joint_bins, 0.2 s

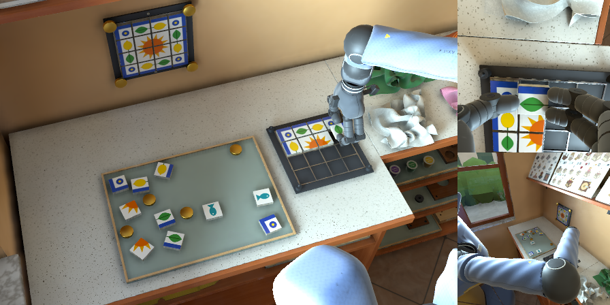R joints 122 48 -131 102 -70 17 -41, 765 -404 38, 0 1 -100, -100 0 0, 35, tips 0 -31 159, 15 27 161, -15 27 161. Torso joints 552. Base. Camera -117 233 1358, 55 -19 -81, -31 -95 1

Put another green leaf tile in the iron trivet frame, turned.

128 128 128 129 129 126 129 35 128 128 128 128 128 128 128 128 128 128 128 128 128
